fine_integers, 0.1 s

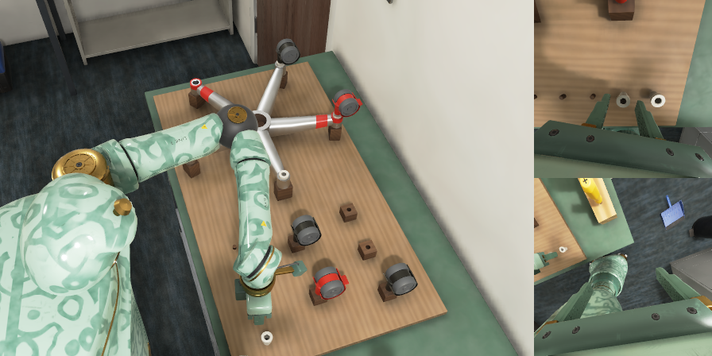R 332 -244 305, 0 0 -100, 0 -100 0, 110. L 390 69 57, 0 1 -100, -8 -100 -1, 44. Base. Camera 324 -441 1189, 10 60 -80, 99 -15 1
33230,-24380,30547,-31414,1,21,11000,39019,6872,5659,-31313,1188,-13,4423,0,0,0

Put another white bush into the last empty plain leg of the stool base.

33214,-24368,30554,-31415,0,8,11000,38943,6881,4993,-31323,1198,-26,4423,14,-3,-6
